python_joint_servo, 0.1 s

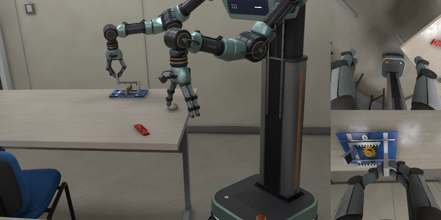R joints 22 47 57 32 -92 19, 428 -658 867, -14 -15 -98, 73 -68 0, 9, tips 0 -14 145, 12 13 146, -12 12 147. L joints 38 -10 70 -8 -108 94, 598 156 925, 0 0 -100, 0 -100 0, 126, tips 0 75 145, 12 -74 147, -12 -74 147. Torso joints 772. Base. Camera 1330 1186 1366, -51 -79 -33, -83 56 -6
right.servo_j([0.380, 0.829, 0.990, 0.556, -1.600, 0.334])
right.gripper.move(0.009)
right.move_thumb(0.000, -0.014, 0.145)
right.move_index(0.012, 0.013, 0.146)
right.move_middle(-0.012, 0.012, 0.147)
left.servo_j([0.661, -0.176, 1.223, -0.146, -1.888, 1.635])
left.gripper.move(0.126)
left.move_thumb(0.000, 0.075, 0.145)
left.move_index(0.012, -0.074, 0.147)
left.move_middle(-0.012, -0.074, 0.147)
torso.move(0.772)
base.move(0.000, 0.000, 0.000)

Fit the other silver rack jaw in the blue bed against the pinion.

right.servo_j([0.381, 0.823, 0.980, 0.550, -1.592, 0.328])
right.gripper.move(0.000)
right.move_thumb(0.000, 0.005, 0.136)
right.move_index(0.012, 0.000, 0.141)
right.move_middle(-0.012, -0.002, 0.140)
